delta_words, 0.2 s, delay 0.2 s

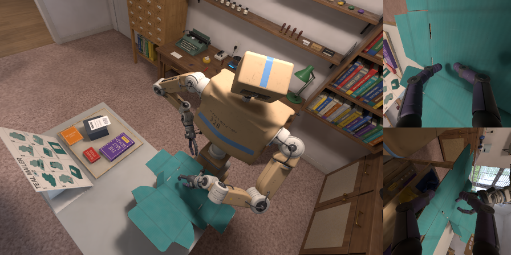R 170 988 537, 27 50 -82, 19 -87 -46, 50, tips 0 -34 146, 0 33 146. L 99 997 352, -48 83 29, 71 56 -44, 23, tips 0 21 147, 0 -18 147. Base. Camera 1932, 12 79 59, 99 -15 0

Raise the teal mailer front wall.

R right 14 down 12 near 58 tipaway 1 ccw 2 tipright 1 open 1t500500501i500500500 L right 2 down 19 near 2 tipaway 0 close 2t500497499i500500500 B500500500
